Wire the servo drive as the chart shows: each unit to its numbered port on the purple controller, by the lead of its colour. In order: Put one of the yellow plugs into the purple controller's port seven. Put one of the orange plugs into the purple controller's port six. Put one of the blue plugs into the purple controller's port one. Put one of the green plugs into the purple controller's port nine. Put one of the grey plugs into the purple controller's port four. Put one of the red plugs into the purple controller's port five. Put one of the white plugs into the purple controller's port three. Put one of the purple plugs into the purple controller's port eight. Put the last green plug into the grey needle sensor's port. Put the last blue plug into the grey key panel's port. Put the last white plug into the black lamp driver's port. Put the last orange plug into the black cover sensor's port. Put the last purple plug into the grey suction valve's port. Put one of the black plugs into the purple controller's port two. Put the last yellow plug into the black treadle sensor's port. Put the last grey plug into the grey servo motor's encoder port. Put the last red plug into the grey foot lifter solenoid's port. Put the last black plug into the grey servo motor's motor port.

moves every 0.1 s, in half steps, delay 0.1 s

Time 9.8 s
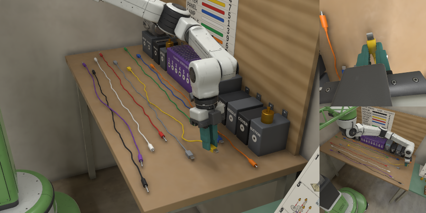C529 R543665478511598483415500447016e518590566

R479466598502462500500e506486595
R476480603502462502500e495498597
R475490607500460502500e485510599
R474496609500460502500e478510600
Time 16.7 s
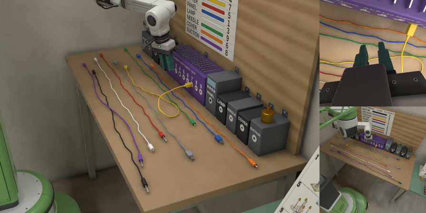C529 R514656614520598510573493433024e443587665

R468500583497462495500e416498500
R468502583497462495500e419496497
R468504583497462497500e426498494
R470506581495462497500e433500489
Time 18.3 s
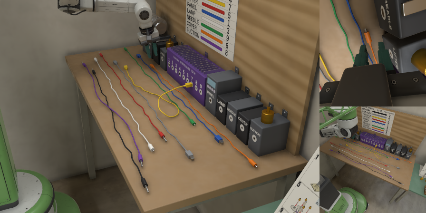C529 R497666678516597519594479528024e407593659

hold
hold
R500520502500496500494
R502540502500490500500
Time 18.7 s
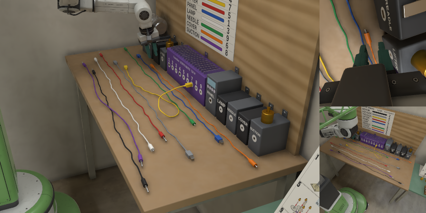C529 R497666678516597519593479529024e406593658

R502548502500488500500
R502542502500490500500
R500534500e509514496
R500528498
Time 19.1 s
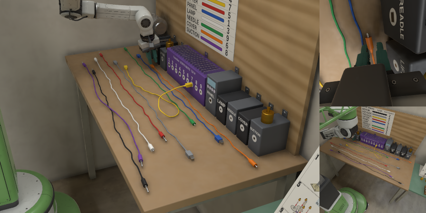C529 R497676679514597520591479536018e408599656

R500522500
R500520500
R500514500
hold
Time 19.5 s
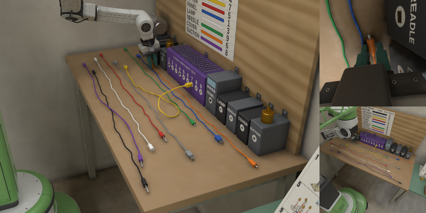C529 R497680678514597520591479536018e409601656

hold
R504508501
R507508504
hold
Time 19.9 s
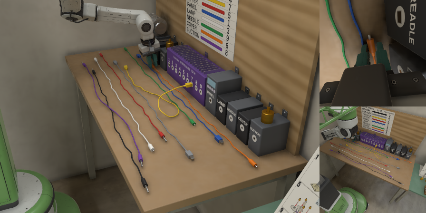C529 R497680679514597520591480536018e410601656

hold
hold
R495506497501498504510
R487504495500498510500
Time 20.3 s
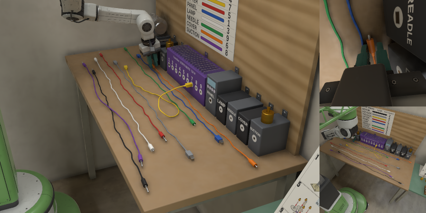C529 R497680679513597520591480536018e410601656

R481506492499500516500
R477506491498500520500
R475506491497500524500
R477504491497500522500
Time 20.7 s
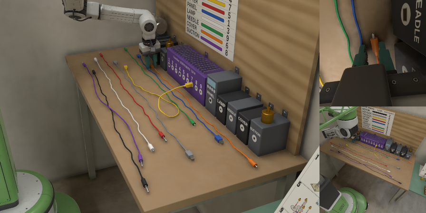C529 R495680677504598519592489537026e413599657

R485498495499500514500
R494490499e508486508
R500484500
R502484500
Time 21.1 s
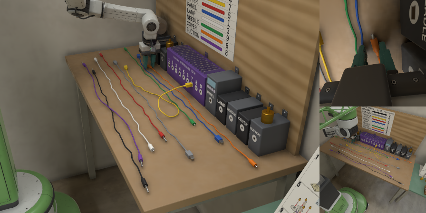C529 R492679677493598518593500537028e416597659

R500490500
hold
hold
hold
R506506501501494496493
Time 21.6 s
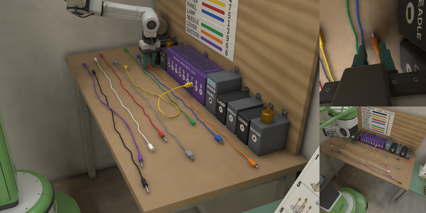C529 R492677677493598518593500537028e416596660

R510512502504488493500
R508516502504490493500
R503516503
R502512500500498498500
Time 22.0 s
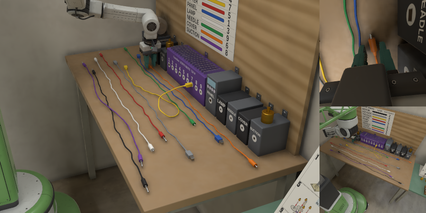C529 R493680677496598519591495542028e416598659

hold
R500500500
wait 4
R500500500500500500479
hold
hold
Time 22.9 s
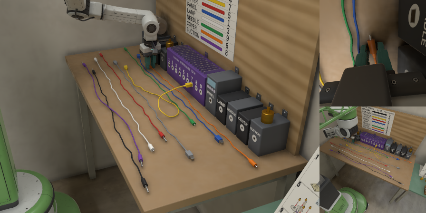C529 R493681677497598519590495543021e416599658

hold
hold
hold
hold
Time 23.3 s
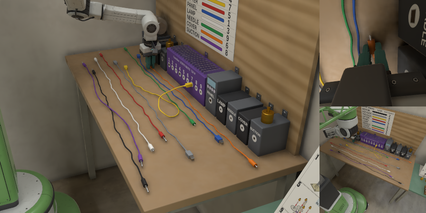C529 R493681677497598519590495543012e416599658

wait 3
R501476496
R500452490500504500500
R502440474502518502500e488466516
R503444456502532502500e490464516
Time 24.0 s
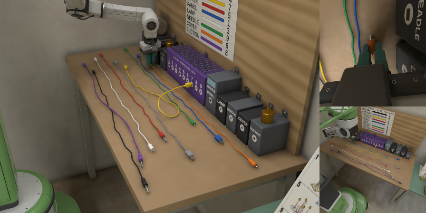C529 R494676676497598519591494542012e415597659

R508448444500538502500e493466515
R509452441500538502500e497470514
R512460437500540502500e503474513
R514466434500540502500e510480510
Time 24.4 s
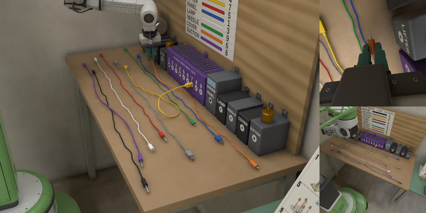C529 R495665666501598521598495518012e414590662

R519472432500540502500e520482511
R523478431500538502500e530486511
R524484429500538502500e535490510
R526488428500540500500e539492508
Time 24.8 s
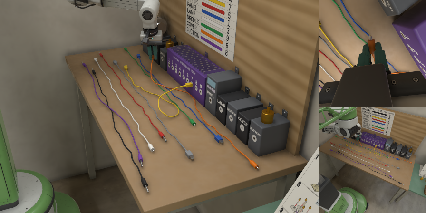C529 R499659652506598520599497489012e418586664

R528492426500540500500
R531496425500538502500
R531498425500538502500
R531498425500540502500e563500501
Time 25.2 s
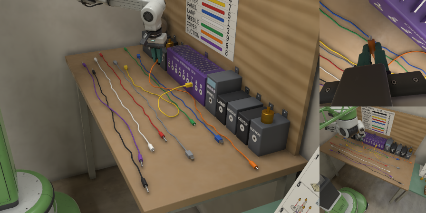C529 R504657636510598518592497461012e427586666

R531496425500540500500e566498500
R531498425500540500500e568498496
R530502427500538500500
R531506431500538502500
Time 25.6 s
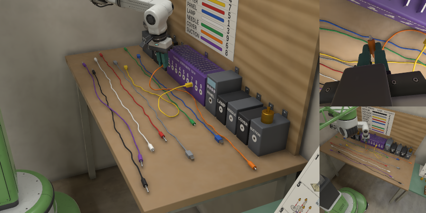C529 R511657620514598515577498436012e441586666

R532516439500540502500
R534528448500540500500
R534542458500538500500
R535548469500536500500
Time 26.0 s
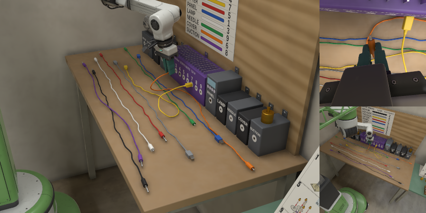C529 R518661607517598510556499417012e454588663

R536540485500528500500e538504486
R533524497500516500500
R522508503500506500500
R508502502500502500500
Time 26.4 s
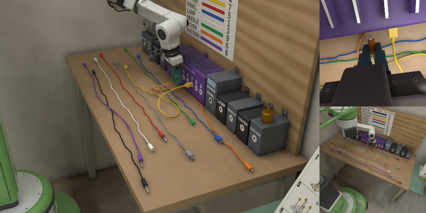C529 R525669603518598507538500408012e462589660

hold
hold
hold
hold
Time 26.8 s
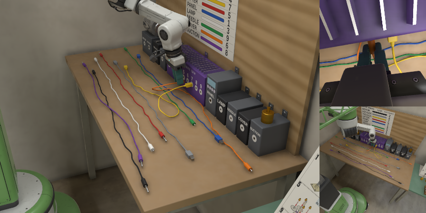C529 R526669604518598507537500407012e462589659

hold
R506498501
R511498505
R513500505
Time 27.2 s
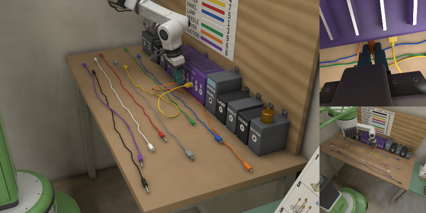C529 R526669604518598507537500407012e463589659

R513500505
R515498507500500498500
R521498509501500496500
R527498510503500495500
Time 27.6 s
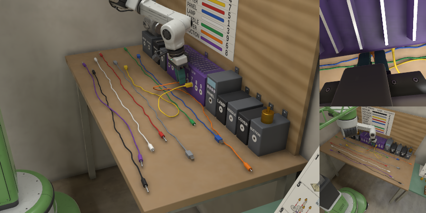C529 R529669605517598507537500407012e464589659

R530498513504500493500
R523496509
hold
R523498509
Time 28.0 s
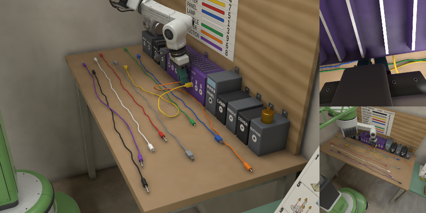C529 R530669605517598507537500407012e465589658

hold
hold
R515498505502500492500
R507498504501500494500
